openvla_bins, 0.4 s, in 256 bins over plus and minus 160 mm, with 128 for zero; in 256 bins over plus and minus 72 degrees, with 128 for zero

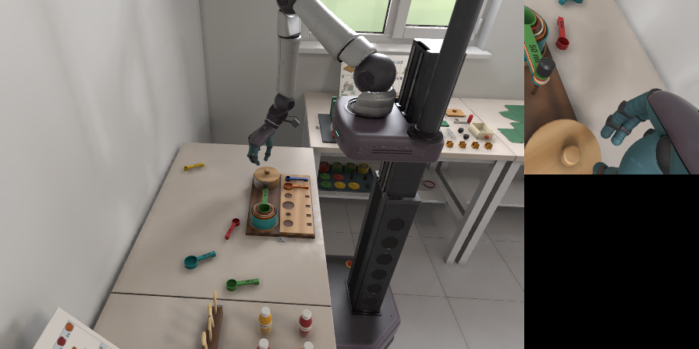R -3 -57 1316, -1 81 59, -82 33 -47, 26, tips 15 26 124, 23 67 125, 6 68 125, -10 40 66, -22 39 59. Base. Camera 845, 2 -81 -59

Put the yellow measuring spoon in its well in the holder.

61 118 150 127 171 159 70 128 128 128 128 128 128 128 128 128 128 128 128 128 128 128 128 128 128
